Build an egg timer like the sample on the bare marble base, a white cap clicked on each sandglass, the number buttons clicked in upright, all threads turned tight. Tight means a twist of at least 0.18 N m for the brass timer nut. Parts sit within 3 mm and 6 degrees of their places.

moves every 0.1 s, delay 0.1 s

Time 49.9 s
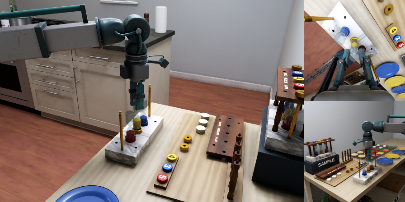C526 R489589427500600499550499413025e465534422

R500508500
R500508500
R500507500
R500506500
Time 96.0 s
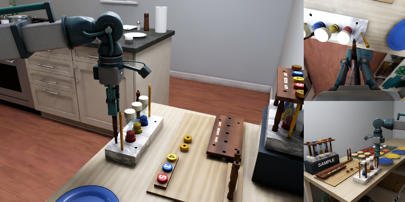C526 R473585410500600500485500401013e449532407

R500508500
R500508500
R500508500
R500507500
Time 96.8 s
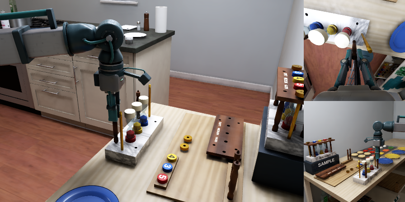C526 R474590410500600500485500401013e449536407

hold
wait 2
R500500500500500500510
hold
hold
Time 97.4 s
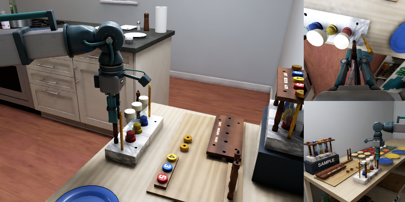C526 R474591410500600500485500401013e449537407

hold
hold
hold
R500498500
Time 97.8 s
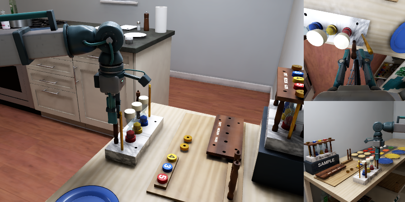C526 R474591410500600500484500401023e449537407

R500491500
R500480500
R500463500
R504453497500499500500
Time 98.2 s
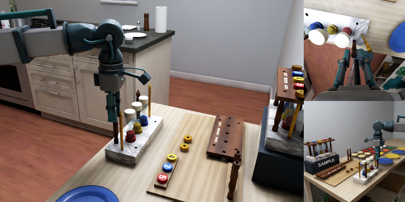C526 R474589410500600500484500401023e449535407

R513454492500496500500
R526464485500493500500
R542478476500489500500
R554489470500486500500
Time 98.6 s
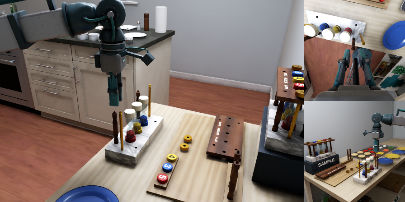C526 R477575408500600500488500401023e452523405

R561496465500483500500
R565499463500482500503
R566500463500482500500
R566500463499482500500
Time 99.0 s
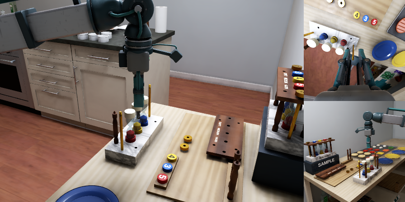C526 R495572398500600500505500400023e470520397

R566500463499482500500
R565500463499482500500
R565500462500482499500
R565502462500482499500
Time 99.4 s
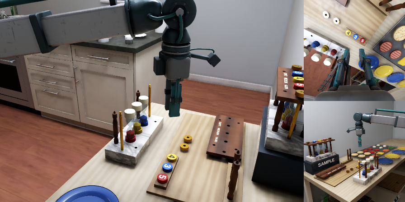C526 R516572387499600500524500403026e492520387

R565506463500482499500
R562513465500483500500
R556523468500485500500
R546528473500487500500
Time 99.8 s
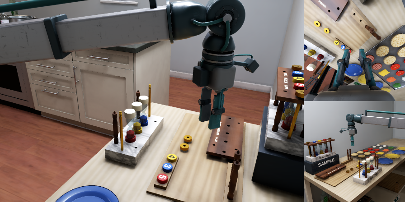C526 R537574375500600500543500410026e512521377

R533526481500491499500
R521520488500494499500
R511511494
R505505497
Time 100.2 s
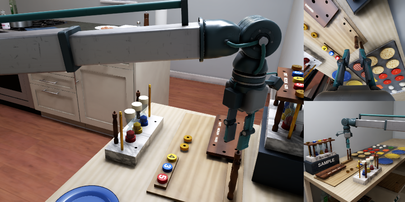C526 R549582368500600500554501416026e525528371

hold
hold
hold
R500505501
R500511501
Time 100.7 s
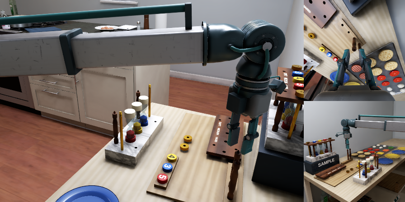C526 R551583368500600500555500416026e526529370

R500517501
R500521500
R500521500
R500518500
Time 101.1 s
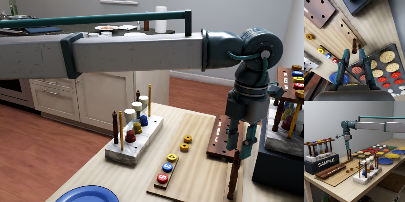C526 R551588368500600500554500416026e526533370

R500513500
hold
hold
R500501500
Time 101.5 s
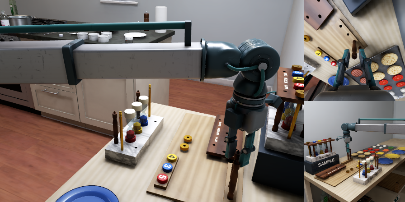C526 R551592368500600500554500416026e526537370

R500500500500500500474
hold
R500500500
hold
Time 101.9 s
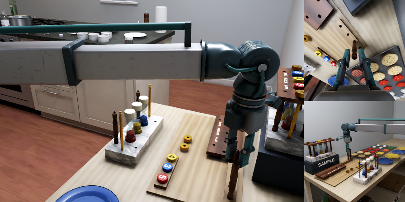C526 R551593368500600500554500416020e526537370

hold
hold
R500496500
R500490500
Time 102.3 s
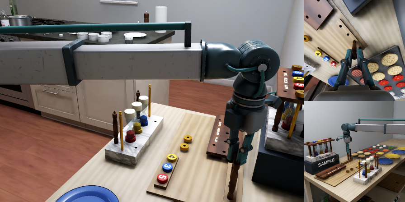C526 R551593368500600500554500416013e526537370

R500477500
R500462501
R496456507500502500500
R490459518500505500500
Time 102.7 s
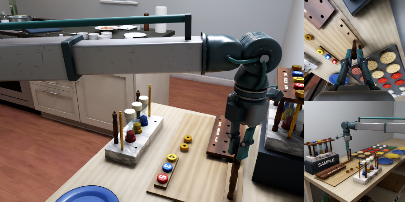C526 R551587368500600500554500416013e526532370

R480472532500509500500
R472484546500512500500
R466494557500515501500
R463498562500517501500
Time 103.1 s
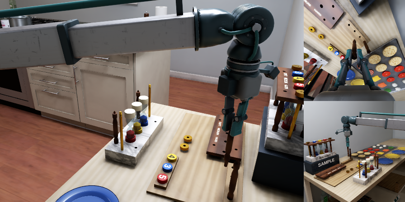C526 R546576376500600500548500412013e521522377

R462500564500518500500
R461500564500518500500
R461500564500518500500
R461500564500517500500
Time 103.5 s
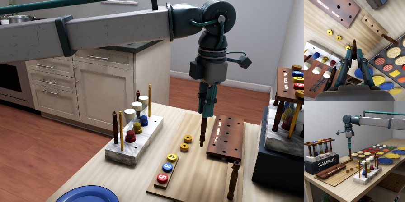C526 R534576396500600500530500405013e509522395

R462500564500517500500
R462500564501517500500
R462501564501518500500
R461503564501518500500
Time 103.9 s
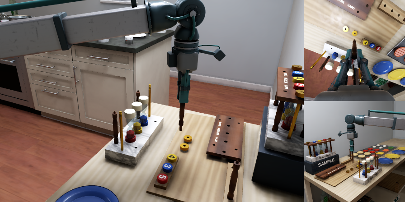C526 R521576416500600499511499401013e496523413

R463509561500517501500
R467518555500515501500
R474523544500512501500
R481523531501509500500
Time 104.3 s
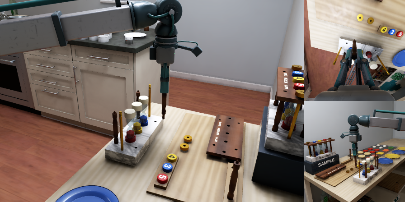C526 R509578435500600499492499400013e485525430

R488517519
hold
hold
hold
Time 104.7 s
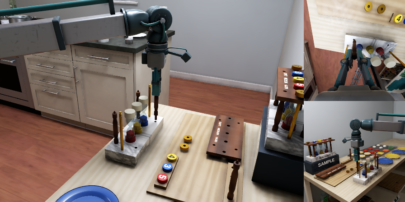C526 R504584444500600500485500401013e480530437

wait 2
R500502499
R499504498501500499500
R499506498
R499507499
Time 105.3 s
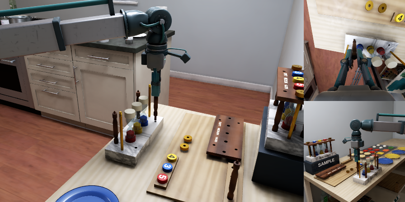C526 R504585444500600500485500401013e480531436

R500508500501500500500
R500508500
R500508500
R500508499
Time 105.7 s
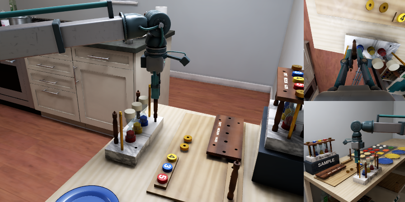C526 R504587443501600501485502401013e479533436

R500508500
R500508500
R500507500
R500506500
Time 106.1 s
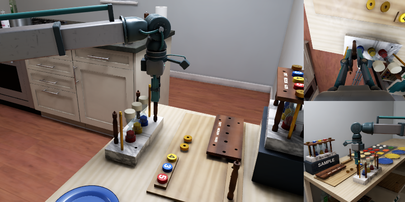C526 R504590443500600502485502401013e479535436

hold
hold
hold
R500501500500500500510
hold
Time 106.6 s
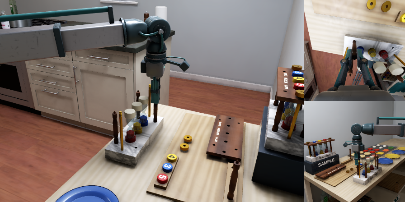C526 R503591443501600502485502401013e479536436

hold
hold
hold
hold
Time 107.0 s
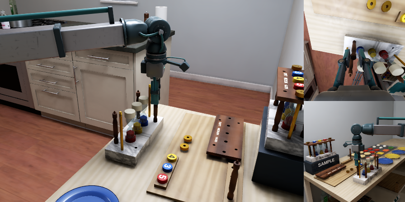C526 R503591443501600502485502401023e479536436

R500497500
R500491500499500500500
R500481500498500500500
R500466500
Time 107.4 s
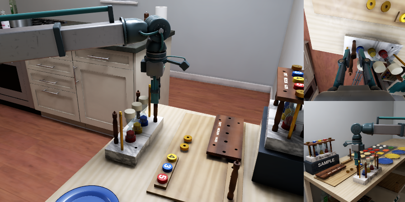C526 R503590443501600501485501401023e479536436

R502456496
R506455487500502500500
R513463475500503500500
R520477460500505501500
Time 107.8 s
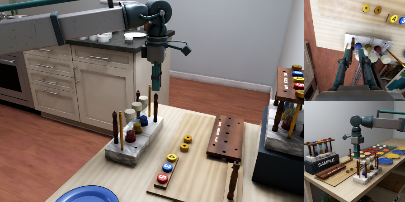C526 R504577441501600500484500401023e480525435

R526489448500506501500
R530496440500508500500
R532499437500508500500
R533500436500508500500
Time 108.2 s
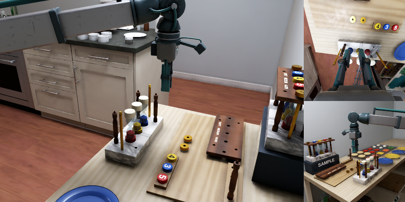C526 R513573425500600500477500403023e487520423

R533500436499508500503
R532500435499508500500
R532500435499508500500
R532500435500508500500
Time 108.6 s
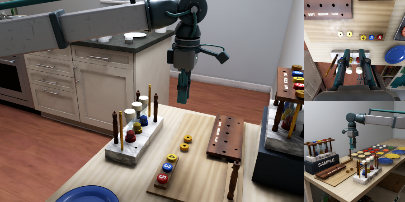C526 R524573405500600500468500405026e498520406

R532500435500508500500
R532500435500508500500
R532502435500508500500
R532505436499508500500
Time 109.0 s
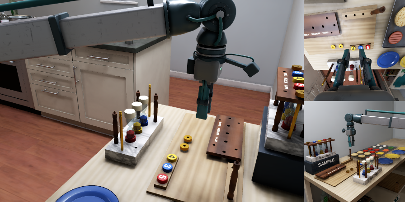C526 R534573384500600500460500408026e508520387

R531512439499508500500
R528521445499507500500
R523526455500505499500
R516525467500504499500
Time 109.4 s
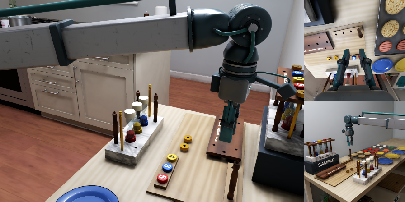C526 R544577366499600500453500412026e519522370

R510519479
R505511489
hold
hold
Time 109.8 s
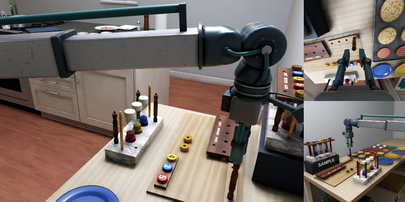C526 R547583359500600500450500413026e523528362

hold
hold
R500505501
R500511501
R500517501
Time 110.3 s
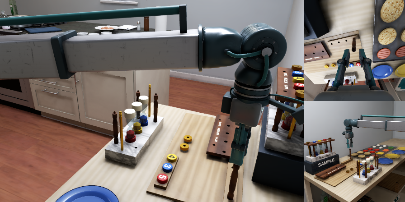C526 R548584359500600500450500413026e523529362

R500521500
R500520500
R500518500
R500513500
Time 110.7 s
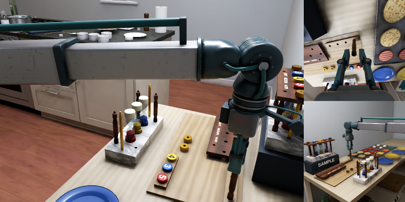C526 R548590359500600500450500413026e523534362

hold
hold
R500501500
R500500500500500500474
hold
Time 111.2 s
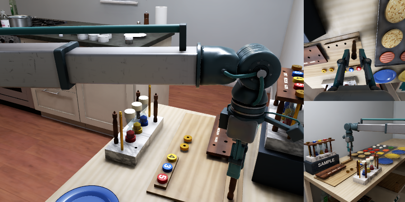C526 R548593359500600500450500413026e523537362

hold
hold
hold
hold
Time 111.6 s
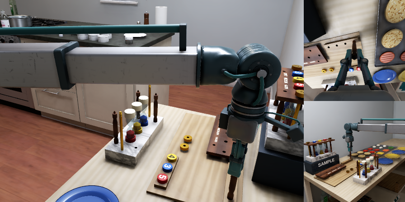C526 R548593359500600500450500413013e523537362

hold
hold
R500497500
R500491500
R500480500
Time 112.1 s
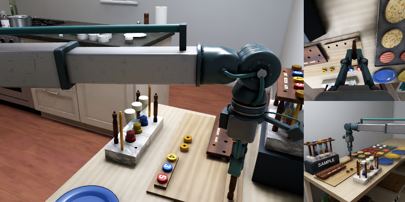C526 R548592359500600500450500413013e523537362

R500468501
R495464505
R487469511
R474480521
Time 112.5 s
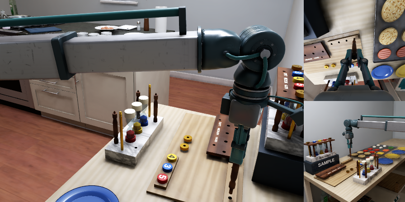C526 R547583360500600500450500413013e522530363

R461490530
R452495538
R446498542
R445500544
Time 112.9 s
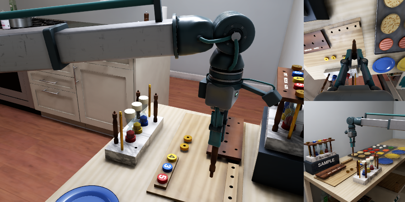C526 R535579369501600500450500413013e512525370

R444500544
R444500545
R444500545
R444500545
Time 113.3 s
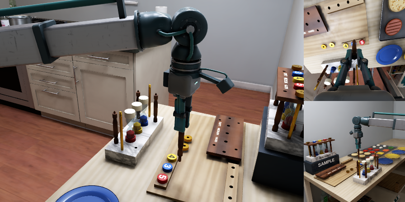C526 R517579383501600500450500413013e494526382

R444500544
R446503543
R450509540
R459513533
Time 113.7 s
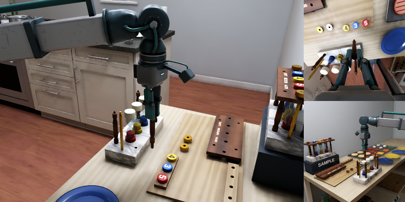C526 R499580397501600500450500413013e476526395

R471515523
R483512514
R492508507
hold
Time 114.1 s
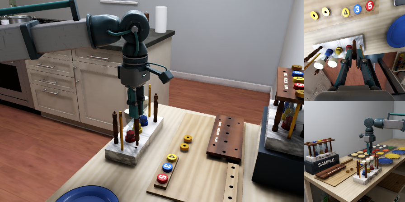C526 R490584404500600500450500413013e465530402

hold
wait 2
R499501500
R499503500
R499505499
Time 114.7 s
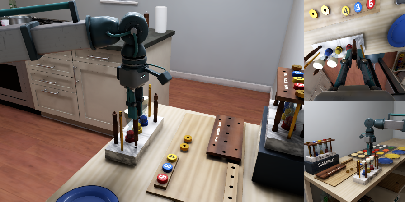C526 R489585404500600500450500413013e464531402

R499507499
R500507499
R500508500
R500508500
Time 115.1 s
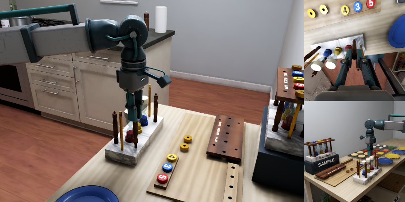C526 R489587404500600500450500413013e464532402

R500508500
R500507500
R500507500
R500508500
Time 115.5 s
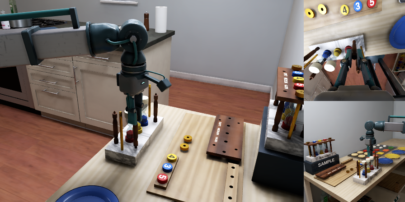C526 R489589404500600500450500413013e464534402

R500507500
R500505500
hold
hold
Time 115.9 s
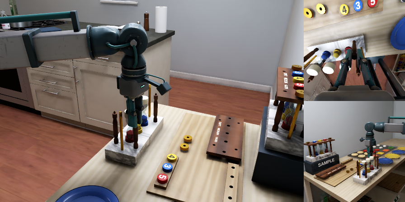C526 R489591404500600500450500413013e464536402

R500501500500500500510
hold
hold
hold
R500499500
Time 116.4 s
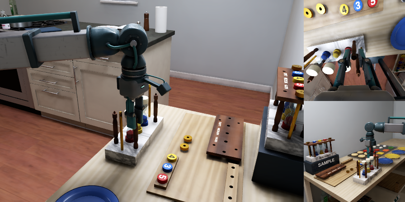C526 R489591404500600500450500413023e464537402

R500494500
R500488500
R500475500
R500464499500501500500
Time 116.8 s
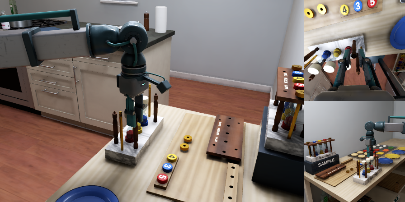C526 R489589404500600500450500413023e464535402

R504464495500504500500
R508474488500509500508
R514496479500516500500
R520517470500522501518
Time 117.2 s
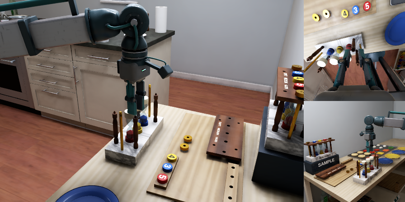C526 R490579402501600500445500416023e465527401

R524534463500526501500
R527544460500529500510
R527549459500530500500
R526551459500530500500
